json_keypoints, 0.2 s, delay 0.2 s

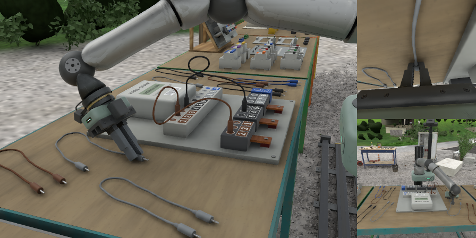R 558 260 816, -64 11 -76, -18 -98 0, 11. Base. Camera 205 916 1170, 33 -88 -35, -94 -35 -1
{"arm": {"points": [634.8, 246.3, 907.1, 561.0, 275.1, 815.6, 555.5, 244.5, 815.7]}, "base": [0.0, 0.0, 0.000]}

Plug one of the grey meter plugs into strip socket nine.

{"arm": {"points": [633.7, 246.8, 918.7, 560.1, 269.9, 826.2, 556.5, 249.8, 826.3]}}
